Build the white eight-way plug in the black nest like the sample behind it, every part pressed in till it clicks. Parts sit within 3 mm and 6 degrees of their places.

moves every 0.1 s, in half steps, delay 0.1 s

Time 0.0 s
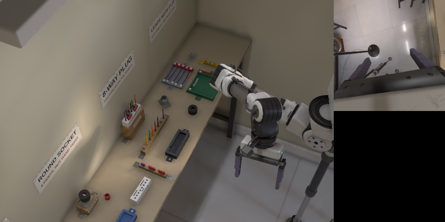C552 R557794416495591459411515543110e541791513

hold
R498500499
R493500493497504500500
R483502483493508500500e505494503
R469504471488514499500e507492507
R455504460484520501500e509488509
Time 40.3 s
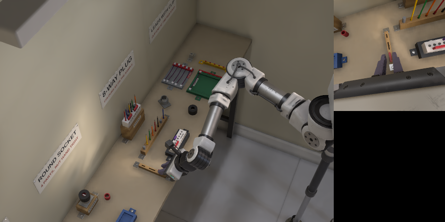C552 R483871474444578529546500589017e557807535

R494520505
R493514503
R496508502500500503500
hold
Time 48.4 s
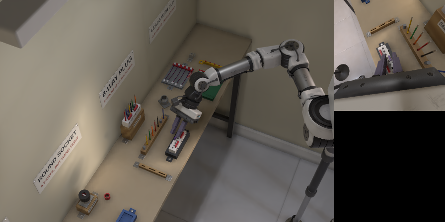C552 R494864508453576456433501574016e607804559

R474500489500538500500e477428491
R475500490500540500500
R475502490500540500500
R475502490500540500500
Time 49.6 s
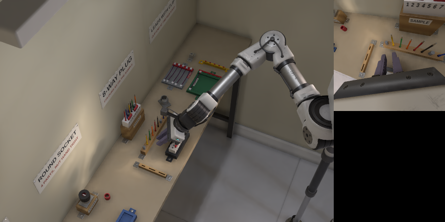C552 R479865502437577504508501600016e583792551

R473504490500540500500e440514474
R474504491500540500500e437508468
R476506493500538500500
R475510494500530500500
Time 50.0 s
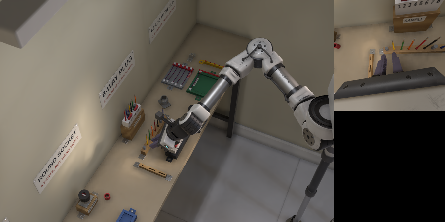C552 R473866500440577522536501593016e570795545

R472512497501518498500
R481510499501508498500
R493506500500504500500
R499502502
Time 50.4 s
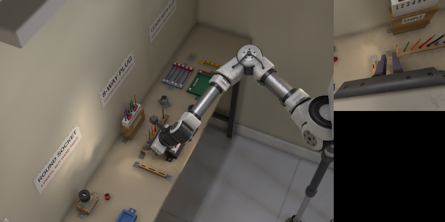C552 R469868500444578529546501589016e565798541

hold
hold
R491510506
R483516510
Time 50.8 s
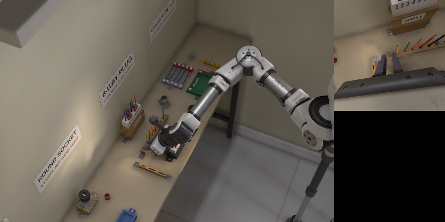C552 R468869500444577529547501588016e565798541

R480518510
R484512508
R492508504
hold
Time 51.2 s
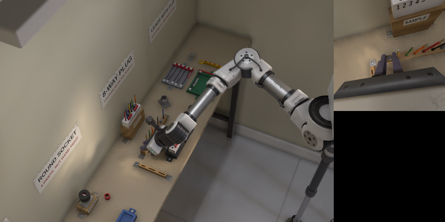C552 R465872502444578529547501588016e564800541

hold
R500500500500500500484
hold
hold
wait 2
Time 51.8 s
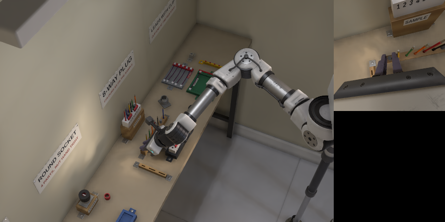C552 R465872502444578529547501588010e564800541

hold
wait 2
R500470500
R506442499
R524432490
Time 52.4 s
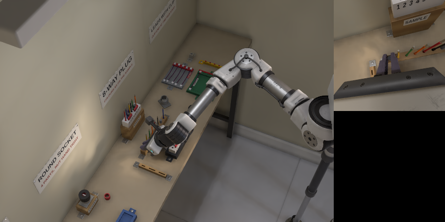C552 R465868502444577529547501588010e565797541

R548446480
R575468485e543464523
R596486497e558472532
R605498518e575478539
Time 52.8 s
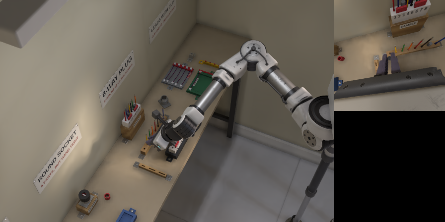C552 R477859499444577529547501588010e573790545

R598504531e583486539
R571514531e565496529
R543522519e537506517
R519520508
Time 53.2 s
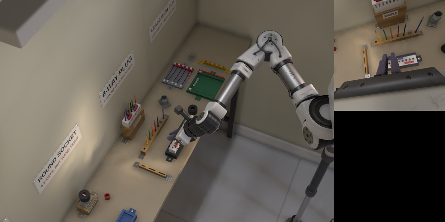C552 R494860504444577529547501588010e586789551

R506512502
hold
hold
hold
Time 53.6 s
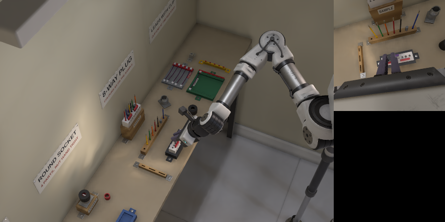C552 R496863505444578529547501588010e586790552

R500502500
R500504503500498500500
R502508504
R502510501
R501512498
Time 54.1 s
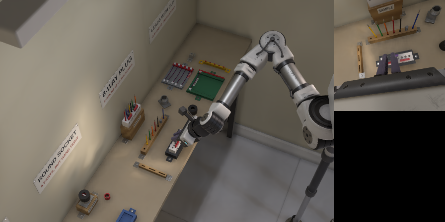C552 R496864505444578529546501589010e586791552

R500512500
R500512500
R500512500
R500512500
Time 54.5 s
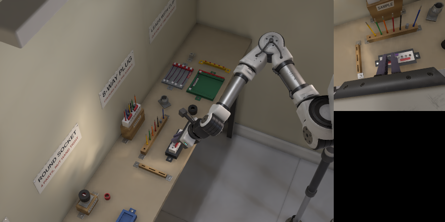C552 R496866505444577529546501589010e586793552

R500514500500500497500
R503516500
R503516500
R503520500
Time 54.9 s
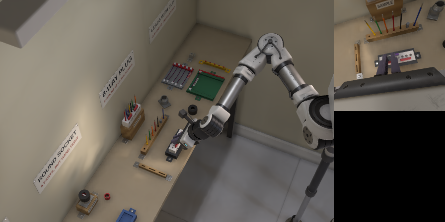C552 R496868505444577529546501589010e585794552

R502522501
R500500500500500500500
hold
R500500500500500497500
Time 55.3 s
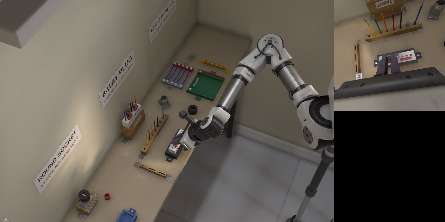C552 R496868505443577529546500589010e585794552

hold
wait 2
R502500501500500500510
R503500500498500499506
hold
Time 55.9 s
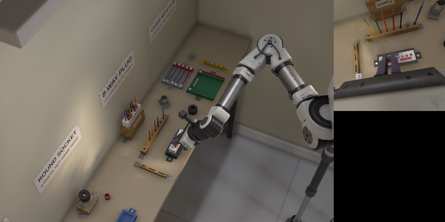C552 R496868505444578528546501589011e585794552

hold
hold
hold
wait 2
R502488501
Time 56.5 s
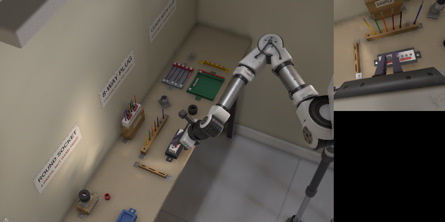C552 R496868505444578528546501589016e586794552

R504478505
R495478524
R485488546502500501500
R475498570
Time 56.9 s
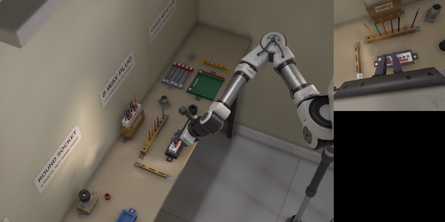C552 R494865511444578529546500589016e589792553

R468506583
R467510587e524502507
R468512580e518500506
R473512562
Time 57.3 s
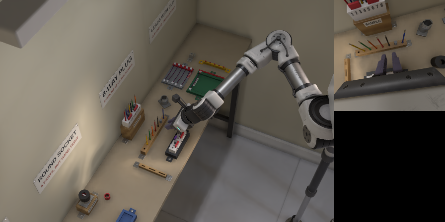C552 R488866526444578529546501589016e594792555

R478514541502500501500
R486510520
R493508507
hold
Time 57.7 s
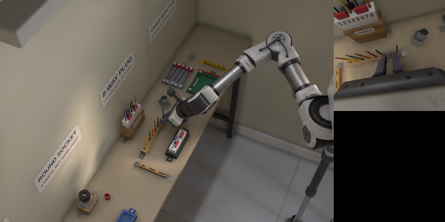C552 R485868532443577529546500589016e594794555

hold
hold
R489510505499502502500
R480520510497502500500
R477522511
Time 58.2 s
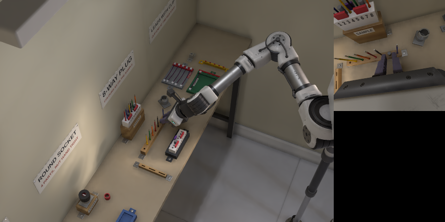C552 R484870533443577529547501588016e592796555

R483514510
R490508503
hold
hold
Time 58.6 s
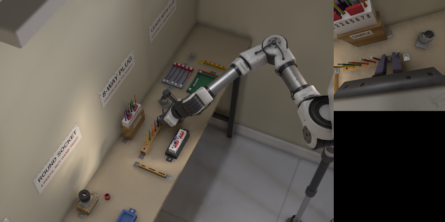C552 R481872534443577529547502588016e590798554

R500500503500500500484
hold
hold
hold
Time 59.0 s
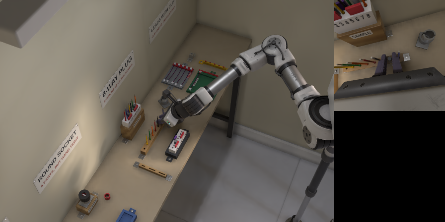C552 R481873534443577529547502588012e591798554

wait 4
R500500500500500500510
R500500500500500500508
hold
hold
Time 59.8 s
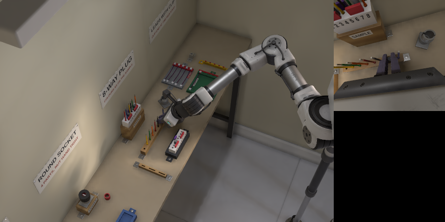C552 R481873534443577529547502588019e591798554

hold
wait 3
R501498498
R500496497502498501482
hold
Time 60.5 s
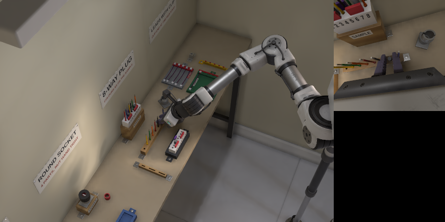C552 R481872534443577529547502588018e591798554

R500500500
hold
hold
hold
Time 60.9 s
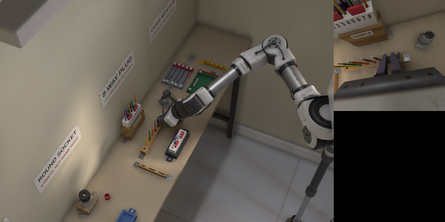C552 R481872534443577529546501589010e591798555

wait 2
R500476500
R503452500
R517438493e515452496
R537446482
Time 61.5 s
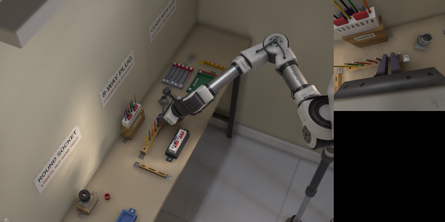C552 R481866534443577529546501589010e593792554

R557464465
R570488447
R568500436501502498500
R558506433e501492498
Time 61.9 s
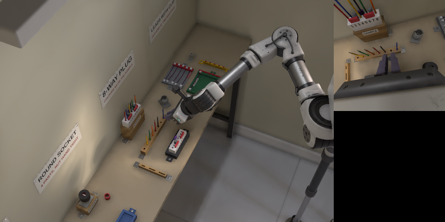C552 R495860524443577529546501589010e599788555

R538514446e490498497
R520522468
R508520486
R503512495
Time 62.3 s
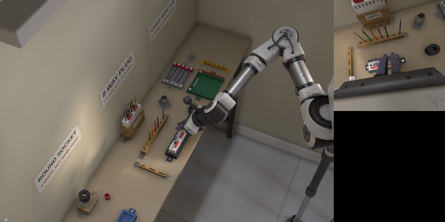C552 R501863516444577530547500588010e597789555

hold
hold
hold
R500502500
R500504500499498502500
